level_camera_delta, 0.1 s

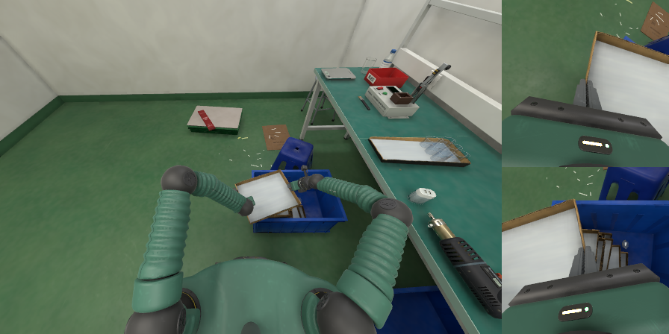R 237 875 534, -25 86 44, 93 9 35, 3. L -51 876 422, -10 86 50, 93 -10 35, 3. Base. Head 0 52. Camera 1334, 0 79 61, 100 0 0

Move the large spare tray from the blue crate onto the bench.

R490446491500504500497 L486446505500505500497 B500500500
